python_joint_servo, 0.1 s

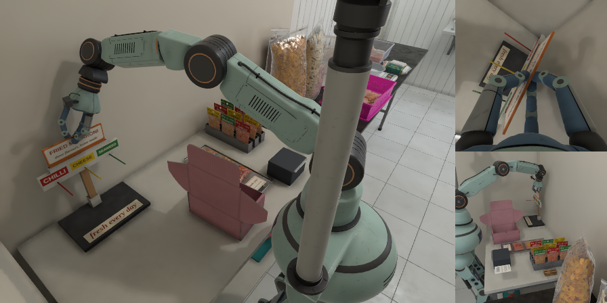R joints -16 52 47 34 69 3, 647 329 320, 2 56 -83, 100 4 5, 1, tips 0 -11 146, 6 4 145, -6 4 146. Torso joints 319. Base. Camera -147 589 837, 49 -61 -62, -77 -64 1
arm.servo_j([-0.286, 0.903, 0.822, 0.587, 1.206, 0.059])
arm.gripper.move(0.001)
arm.move_thumb(0.000, -0.011, 0.146)
arm.move_index(0.006, 0.004, 0.145)
arm.move_middle(-0.006, 0.004, 0.146)
torso.move(0.319)
base.move(0.000, 0.000, 0.000)

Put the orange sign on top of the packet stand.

arm.servo_j([-0.286, 0.917, 0.817, 0.588, 1.198, 0.053])
arm.gripper.move(0.000)
arm.move_thumb(0.000, -0.001, 0.141)
arm.move_index(-0.005, -0.003, 0.138)
arm.move_middle(0.006, -0.004, 0.138)
